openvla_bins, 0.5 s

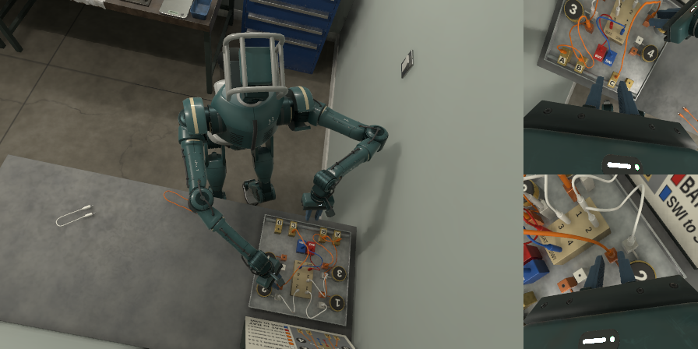R 68 443 1300, 39 63 67, -51 76 -41, 25. L 197 166 1245, -9 69 72, -99 0 -13, 26. Base. Camera 2203, 12 -41 -91

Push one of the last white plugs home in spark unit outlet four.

95 93 86 132 126 139 66 128 128 128 128 128 128 61 128 128 128
